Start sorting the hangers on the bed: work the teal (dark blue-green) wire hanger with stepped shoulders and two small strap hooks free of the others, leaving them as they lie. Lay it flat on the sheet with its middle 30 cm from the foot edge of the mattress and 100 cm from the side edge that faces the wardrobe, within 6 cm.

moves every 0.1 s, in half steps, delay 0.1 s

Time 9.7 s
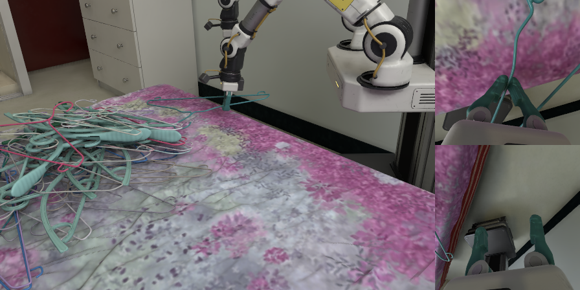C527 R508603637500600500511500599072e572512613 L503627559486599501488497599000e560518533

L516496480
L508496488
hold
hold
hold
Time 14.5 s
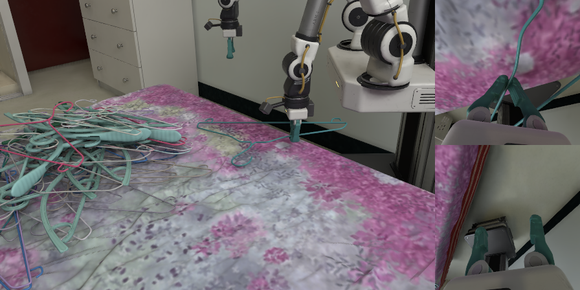C527 R508603637500600500511500599072e572512613 L547627499501600501496499600000e576502503

L511498445504500491500
L514498423501502498500
L517500405497506505500
L516498395496508509500
L517498393494510508500
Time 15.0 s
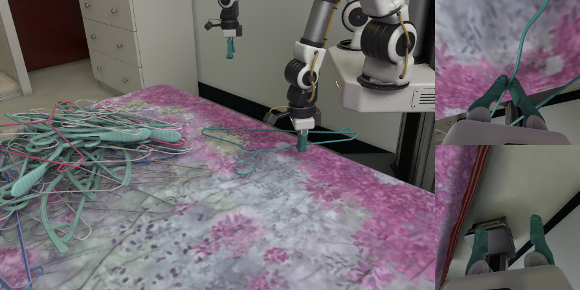C527 R508603637500600500511500599072e572512613 L550627481503600502499498600000e578503492

L518498391497510505500
L518498391497512501500
L517498390498512499500
L517498390497514501500
L516498392499514502500
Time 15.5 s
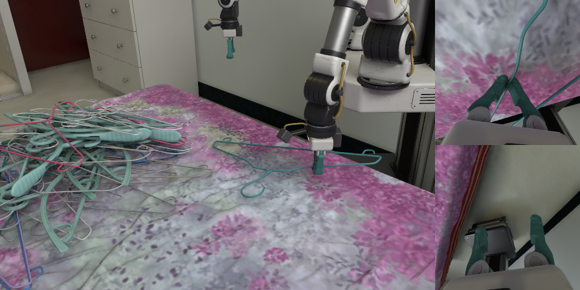C527 R508603637500600500511500599072e572512613 L554627453501600501509499600000e582507479

L516498392499512502500
L513500393498512499500
L514504391498510499500
L512512394497508501500e513544441
L513518400497506501500e512550443
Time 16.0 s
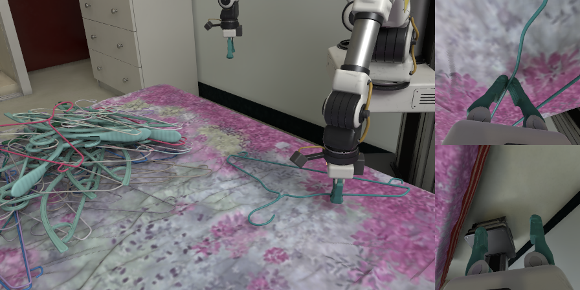C527 R508603636500600500511500599072e572512613 L558627424501600501519499598000e585516465

L510516415497504501500e507546454
L509510431e502540465
L504504452499502502500e500528478
L503502471e499518487
L501498488e499508494
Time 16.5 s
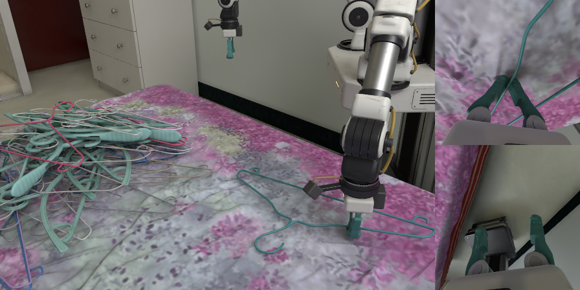C527 R508603636500600500511500599072e572512613 L560631407500600501522499597000e586525457

L499498497e499502497
hold
hold
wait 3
L501496503
hold
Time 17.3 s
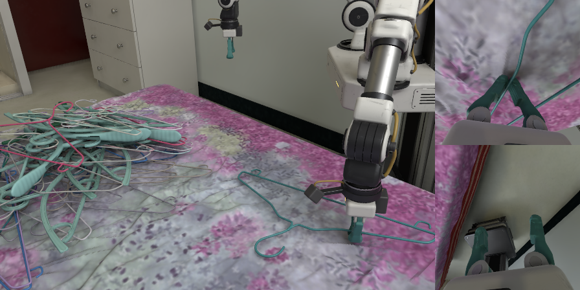C527 R508603636500600500511500599072e572512613 L560631405500600501523499597000e586525456

hold
L500496500
hold
hold
L502498501500500500516
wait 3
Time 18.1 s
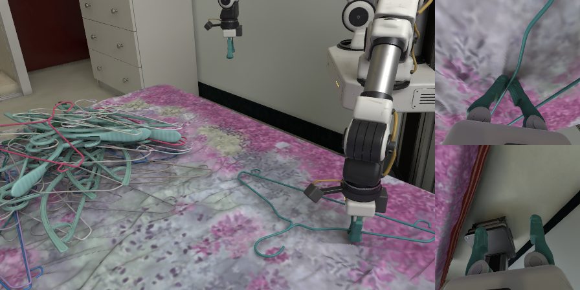C527 R508603636500600500511500599072e572512613 L560631405500600501523499597000e586525456

hold
hold
L502492501
L502480501
L501462503
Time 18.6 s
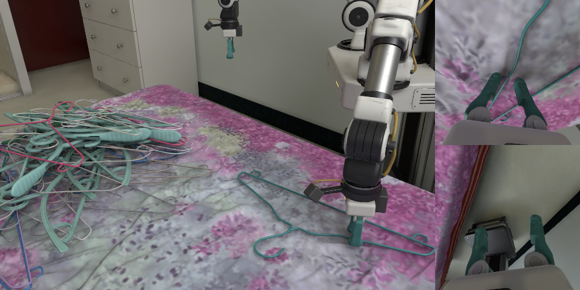C527 R508603636500600500511500599072e572512613 L560631405500600501523499597022e586525456

L502444504
L507430512500500500513
L512420528
L520416545500500500531
L525414556
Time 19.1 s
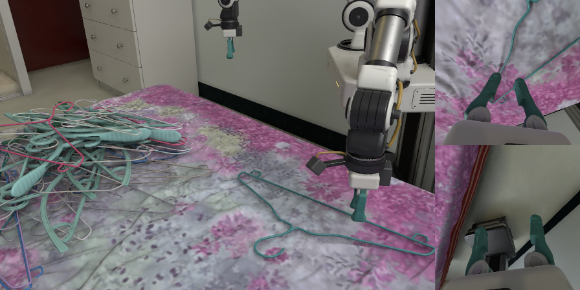C527 R508603636500600500511500599072e572512613 L561616408500600500523500597028e589516463

L525416559501500498516
L525424556
L522440546503500499506
L515460532
L508478517
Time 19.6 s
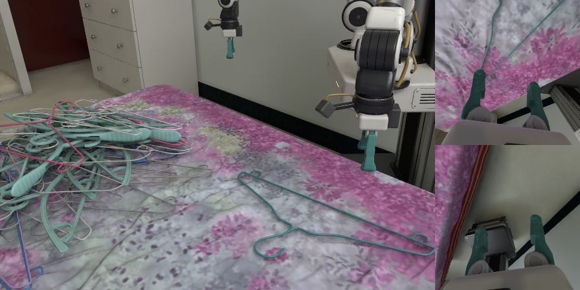C527 R508603637500600500511500599072e572512613 L567595422500600500523500597072e596501483

L504490508
hold
hold
hold
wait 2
L503498499
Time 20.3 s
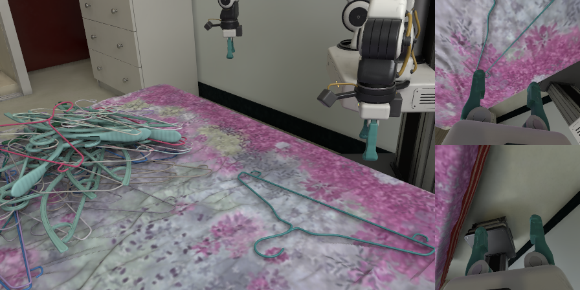C527 R508603636500600500511500599072e572512613 L568593424501600501523499597072e596501484

hold
hold
hold
hold
hold
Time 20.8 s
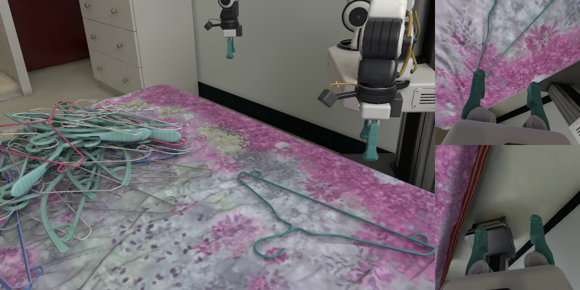C527 R508603636500600500511500599072e572512613 L568593423501600501523499597072e596501484

hold
hold
hold
hold
hold
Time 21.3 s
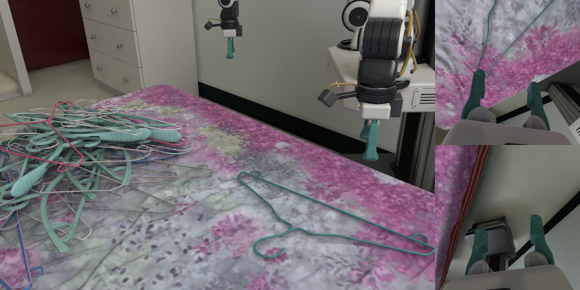C527 R508603636500600500511500599072e572512613 L568593423501600501523499597072e596501484

done
